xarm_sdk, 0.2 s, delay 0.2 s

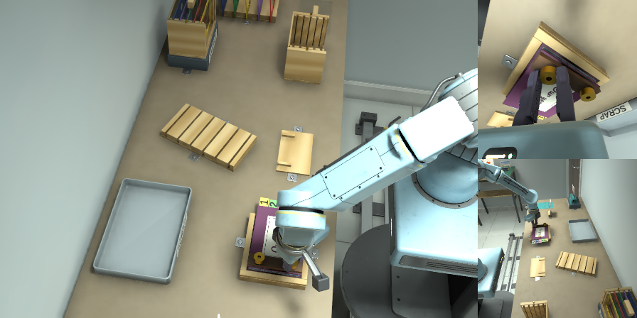R 420 332 866, 0 0 -100, 66 75 0, 20. Camera 474 866 1859, 7 -62 -78, -99 -14 3
arm.set_servo_cartesian([420.0, 332.1, 866.0, -180.0, 0.0, 138.9])
arm.set_gripper_position(230)

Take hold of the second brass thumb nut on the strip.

arm.set_servo_cartesian([423.1, 324.5, 865.9, -180.0, 0.0, 87.9])
arm.set_gripper_position(0)
